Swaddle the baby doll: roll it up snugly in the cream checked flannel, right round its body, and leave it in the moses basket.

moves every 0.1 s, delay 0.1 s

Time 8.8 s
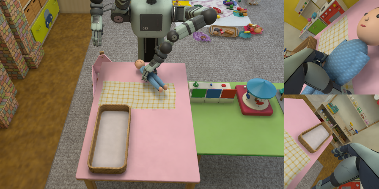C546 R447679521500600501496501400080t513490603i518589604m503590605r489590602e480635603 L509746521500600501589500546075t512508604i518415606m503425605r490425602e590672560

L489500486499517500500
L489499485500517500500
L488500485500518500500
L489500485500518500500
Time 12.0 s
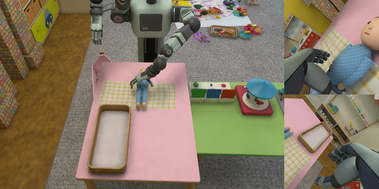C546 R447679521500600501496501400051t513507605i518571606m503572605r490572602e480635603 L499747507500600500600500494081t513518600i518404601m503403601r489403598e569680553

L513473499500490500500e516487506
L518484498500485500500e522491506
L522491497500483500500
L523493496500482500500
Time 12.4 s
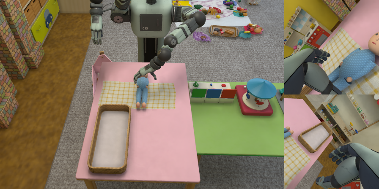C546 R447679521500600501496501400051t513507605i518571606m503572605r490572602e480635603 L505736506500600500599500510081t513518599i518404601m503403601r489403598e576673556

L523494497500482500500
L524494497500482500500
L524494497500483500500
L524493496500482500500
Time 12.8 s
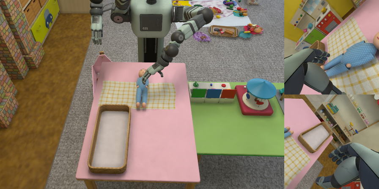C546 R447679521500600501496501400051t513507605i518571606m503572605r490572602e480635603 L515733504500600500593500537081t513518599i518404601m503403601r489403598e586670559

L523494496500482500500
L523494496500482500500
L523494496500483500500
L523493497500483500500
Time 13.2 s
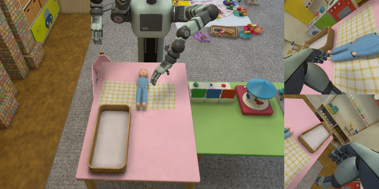C546 R447679521500600501496501400051t513507605i518571606m503572605r490572602e480635603 L525730502500600500580500561081t513518599i518404601m503403601r489403598e593667563

L523493497500482500500
L523493496500482500500
L523494496500482500500e507497505
L522494497500483500500
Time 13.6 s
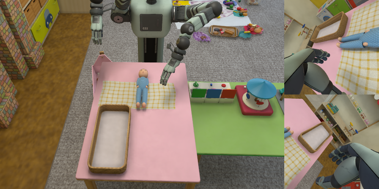C546 R447679521500600501496501400051t513507605i518571606m503572605r490572602e480635603 L537727499499600500558500582081t513518599i518404601m503403601r489403598e599665568

L522494497500484499500
L519495498500486499500
L513497499500489500500
L507498499500493500500
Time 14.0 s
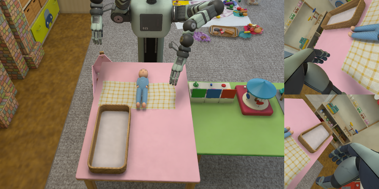C546 R447679521500600501496501400051t513507605i518571606m503572605r490572602e480635603 L545724498499600500539500592081t513518599i518404601m503403601r489403598e601663570

L503499500
hold
hold
L499501501
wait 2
R499502503 L499501501
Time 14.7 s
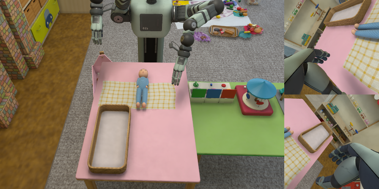C546 R447679521500600501496501400051t513507605i518571606m503572605r490572602e480635603 L546724497500600500537500593081t513518599i518404601m503403601r489403598e601663570

hold
hold
hold
R500501501
R500504498
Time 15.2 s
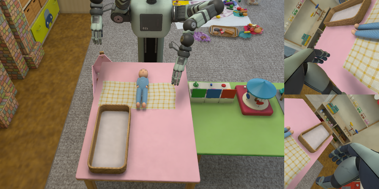C546 R447679521500600501496501400051t513507605i518571606m503572605r490572602e480635603 L545724497500600500537500593081t513518599i518404601m503403601r489403598e601663570

R499509494500500498500e493500496
R499514489499501497500e488499495
R499519485499502497500e486499494
R500525482499502496500e483500491
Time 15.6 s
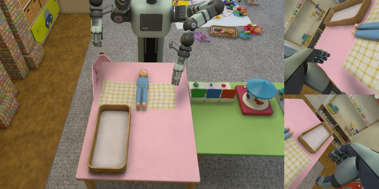C546 R447683517503600500495500400051t513507605i518571606m503572605r490572602e477635601 L545724497500600500537500593081t513518599i518404601m503403601r489403598e601663570

R501531479499502495500e480501489
R503535478499502495500e478502488
R505537479500503496500e476503488
R508539481500503496500e475504487
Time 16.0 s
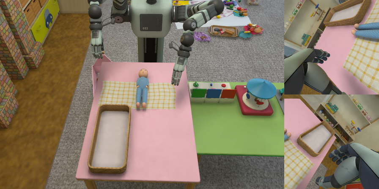C546 R448695509509600499493500400051t513507605i518571606m503572605r490572602e470635597 L545724497500600500537500593081t513518599i518404601m503403601r489403598e601663570

R511540484500503497500e473505487
R512538488500504498500e472506488
R514536492500504498500e471508488
R515532496501504499500e471510489
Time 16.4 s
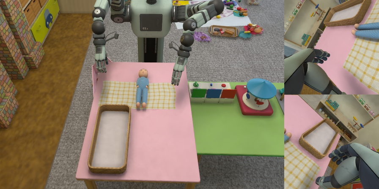C546 R452711501514599500488502401051t513507605i518571606m503572605r490572602e459637592 L545724497500600500537500593081t513518599i518404601m503403601r489403598e601663570

R515527499501503501500e471511490
R513521503501503502500e471512491
R511514507501503502500e471512493
R508508509500503503500e473512495
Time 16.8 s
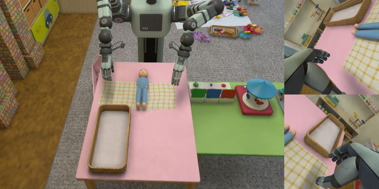C546 R459723500514599501483503401051t513507605i518571606m503572605r490572602e446642588 L545724497500600500537500593081t513518599i518404601m503403601r489403598e601663570

R504503511500502504500e475513496
R500498511500502504500e477513497
R497495512500502504500e479512498
R495493512500502505500e482511499
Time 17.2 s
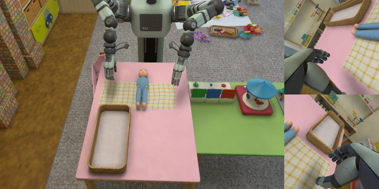C546 R461724505508600500479502402051t513507605i518571606m503572605r490572602e431649586 L545724497500600500537500593081t513518599i518404601m503403601r489403598e601663570

R493492511500502505500e485510500
R492492511500502504500e487509500
R493493509500501503500e490506501
R494494507500501502500e493505500
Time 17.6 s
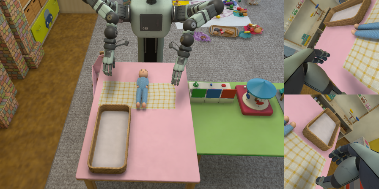C546 R458721509503600500477501403051t513507605i518571606m503572605r490572602e426652586 L545724497500600500537500593081t513518599i518404601m503403601r489403598e601663570

R495496505500501502500e496503500
Re499501500
hold
hold
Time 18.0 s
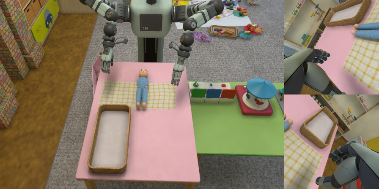C546 R456719510500600500476500403051t513507605i518571606m503572605r490572602e423654587 L545724497500600500537500593081t513518599i518404601m503403601r489403598e601663570

hold
hold
B498500500
B493501500
R500500502 B485502500
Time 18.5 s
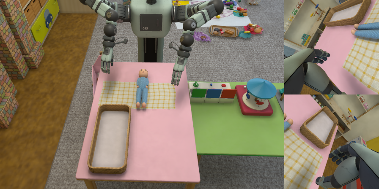C546 R456719510500600500476500403051t513507605i518571606m503572605r490572602e423654587 L545725498500600500537500593081t513518599i518404601m503403601r489403598e601663570

B477503500
B469503501
B460504501
L500500502 B454505501
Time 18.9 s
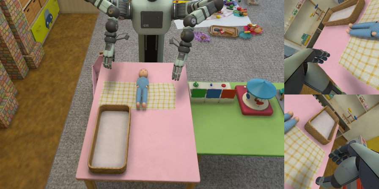C546 R458719522500600500476500403051t513507605i518571606m503572605r490572602e425654597 L547724509500600500537500593081t513518599i518404601m503403601r489403598e603663580

B448506500
B443506500
B438506501
B434507501
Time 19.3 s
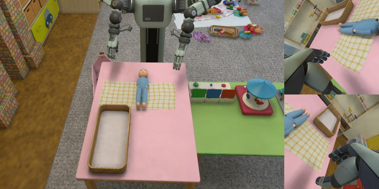C546 R461719545500600500476500403051t513507605i518571606m503572605r490572602e428654618 L551724532500600500537500593081t513518599i518404601m503403601r489403598e606663602

B432507501
B430507501
B430507501
B432508501
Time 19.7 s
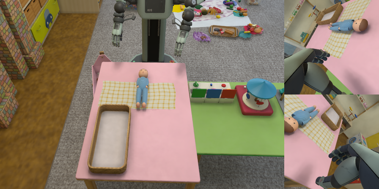C546 R466719575500600500477500403051t513507605i518571606m503572605r490572602e432654648 L555724562500600500536500593081t513518599i518404601m503403601r489403598e610663632

B433508501
B434507501
B438506500
B441506500
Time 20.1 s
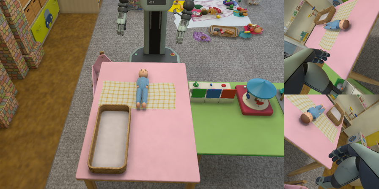C546 R470718604500600500477500403051t513507605i518571606m503572605r490572602e437654676 L560724592500600500536500593081t513518599i518404601m503403601r489403598e614663661

B448506501
B454505501
B461504501
B468503500
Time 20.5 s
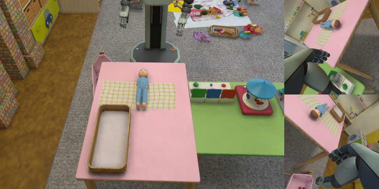C546 R473719626500600500477500403051t513507605i518571606m503572605r490572602e440654699 L563724614500600500536500593081t513518599i518404601m503403601r489403598e617663684

B476503500
B485502500
B493501500
B497498501
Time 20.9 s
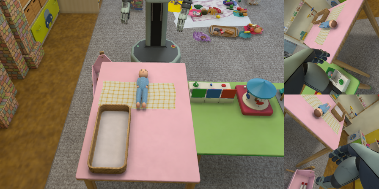C546 R475719635500600500477500403051t513507605i518571606m503572605r490572602e442654710 L564724623500600500536500593081t513518599i518404601m503403601r489403598e619663696

B496492501
B491484502
B486476504
B482469505
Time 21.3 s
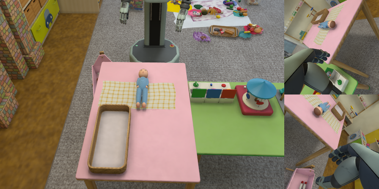C546 R471719637500600500477500403051t513507605i518571606m503572605r490572602e438654713 L561725625499600500536500593081t513518599i518404601m503403601r489403598e616663698

B480463506
B477457506
B474453507
B471448508
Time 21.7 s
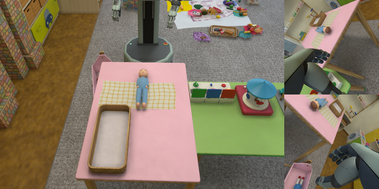C546 R456719646500600500479500402051t513507605i518571606m503572605r490572602e424654720 L546724636500600500534500594081t513518599i518404601m503403601r489403598e602663709

B469444509
B468441509
B467439509
B467439509
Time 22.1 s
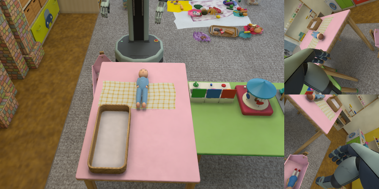C546 R435719658500600500482500402051t513507605i518571606m503572605r490572602e401654731 L525724651500600500531500595081t513518599i518404601m503403601r489403598e579663725

B466438510
B467440510
B468442509
B469444508
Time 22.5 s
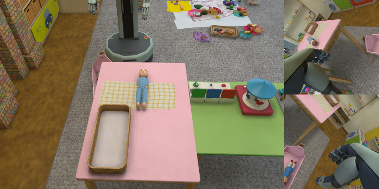C546 R412719670500600500485500401051t513507605i518571606m503572605r490572602e376654742 L502724666500600500529500596081t513518599i518404601m503403601r489403598e554663741

B472448508
B474452507
B477458506
B480464506
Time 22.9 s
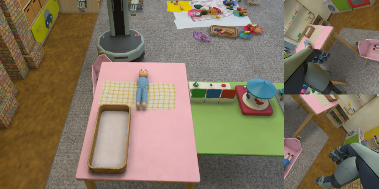C546 R390719681500600500487500401051t513507605i518571606m503572605r490572602e350654753 L480724678500600500526500597081t513518599i518404601m503403601r489403598e528663757

B484471505
B487478504
B492485502
B496493501
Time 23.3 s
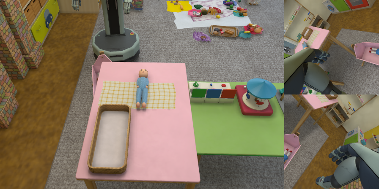C546 R382719685500600500488500401051t513507605i518571606m503572605r490572602e341654757 L472724684500600500525500597081t513518599i518404601m503403601r489403598e519663762

hold
hold
hold
hold
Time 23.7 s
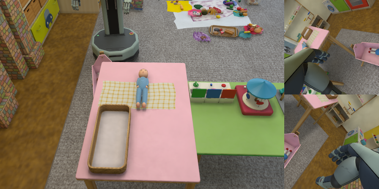C546 R381719685500600500488500401051t513507605i518571606m503572605r490572602e339654757 L472725684500600500525500597081t513518599i518404601m503403601r489403598e517663763

hold
hold
hold
hold
B500498501
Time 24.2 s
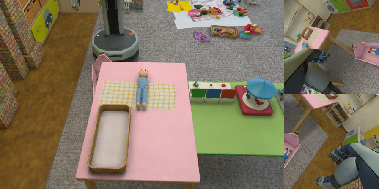C546 R381719686500600500488500401051t513507605i518571606m503572605r490572602e339654757 L472724684500600500525500597081t513518599i518404601m503403601r489403598e518663763

B500494505
B501487510
B501480516
B501474521
